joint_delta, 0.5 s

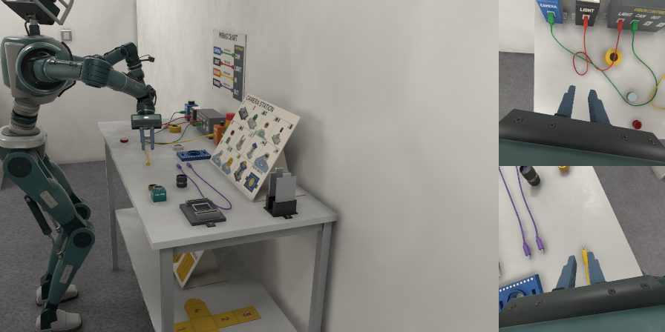R joints 101 63 -121 115 71 -95 152, 382 -395 68, -7 -49 -87, -99 16 -1, 22. L joints 70 43 -60 113 66 -98 51, 487 165 174, 34 -7 -94, -18 -98 1, 26. Torso joints 413. Base. Camera 68 -2061 572, 38 87 -32, 92 -39 4

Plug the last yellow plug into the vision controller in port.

R436486487472460552525500 B500500500
